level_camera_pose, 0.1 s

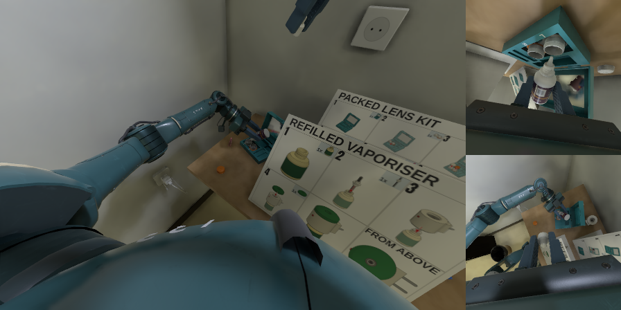R 111 52 338, -33 88 33, 77 5 64, 20. L 105 432 487, 79 56 -25, 31 -1 95, 35. Base. Head 17 49. Camera 506, 0 75 66, 100 0 0
R528513335467588533577505564020 L526608372579556475531499595035 B500500500 E500500

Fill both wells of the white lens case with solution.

R528513335467588533577505564018 L526608372579556475531498595033
